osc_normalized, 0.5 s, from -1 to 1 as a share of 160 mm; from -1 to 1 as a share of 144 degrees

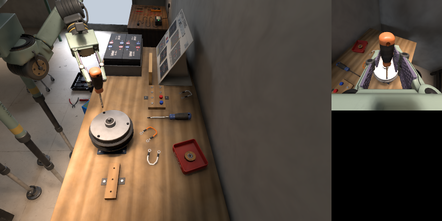R 544 -281 284, 27 -81 -52, -95 -31 0, 32. Camera 649 -766 636, 18 66 -73, 98 -19 7

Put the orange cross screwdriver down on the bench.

[-0.037, 0.082, 0.019, -0.031, -0.021, 0.082, 0.99]
